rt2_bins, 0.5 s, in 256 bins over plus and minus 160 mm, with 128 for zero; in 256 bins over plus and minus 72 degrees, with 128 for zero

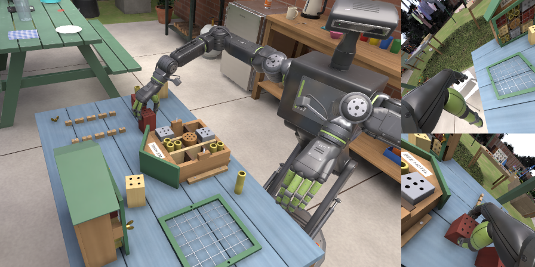R 433 -540 83, 1 1 -100, 99 -12 1, 51, tips 18 16 125, 21 83 126, 4 83 126, -10 40 66, -21 39 60. L 501 161 267, 0 0 -100, -100 0 0, 96, tips 15 12 123, 21 -106 124, 4 -106 125, -13 -107 122, -28 -104 102. Base. Camera 1025 323 771, -59 -55 -60, -72 69 8

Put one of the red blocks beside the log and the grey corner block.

0 129 137 203 128 128 128 158 128 128 128 128 128 128 128 128 128 128 128 128 128 128 128 128 128 128 128 128 128 0 128 128 128 128 128 128 128 128 128 128 128 128 128 128 128 128 128 128
